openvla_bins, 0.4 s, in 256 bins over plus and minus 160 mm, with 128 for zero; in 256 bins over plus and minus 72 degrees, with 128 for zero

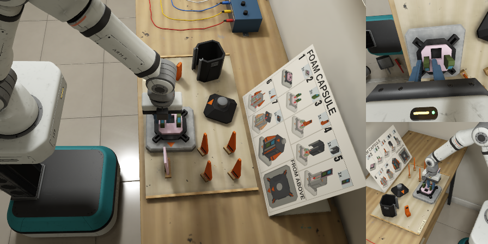R -63 -10 947, -5 45 89, 100 -2 7, 23. Base. Camera 911, 4 -48 -87

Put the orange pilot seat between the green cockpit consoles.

130 108 103 128 131 133 123 128 128 128
